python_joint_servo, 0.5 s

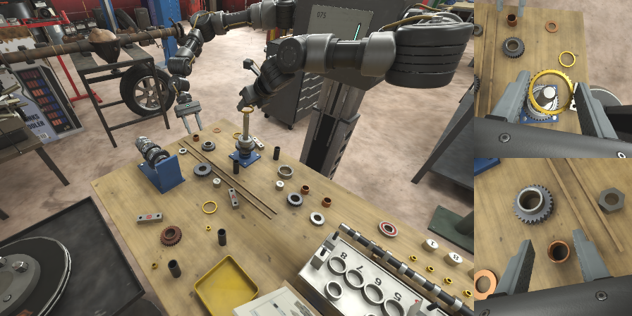R joints 76 55 -108 82 -33 27 -134, 550 -326 59, 13 64 -75, 98 -21 -1, 44. L joints 96 15 -100 103 -39 10 -97, 465 -85 246, -11 -65 -75, -99 17 0, 51. Torso joints 842. Base. Camera 958 410 618, -50 -55 -67, -74 67 0
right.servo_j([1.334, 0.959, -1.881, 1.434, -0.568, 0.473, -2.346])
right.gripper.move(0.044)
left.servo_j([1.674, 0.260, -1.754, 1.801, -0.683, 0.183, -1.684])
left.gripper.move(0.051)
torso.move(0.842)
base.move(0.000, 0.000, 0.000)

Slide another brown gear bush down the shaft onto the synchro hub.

right.servo_j([1.317, 0.947, -1.884, 1.409, -0.556, 0.481, -2.355])
left.servo_j([1.540, 0.241, -1.822, 1.734, -0.625, 0.113, -1.809])
left.gripper.move(0.039)
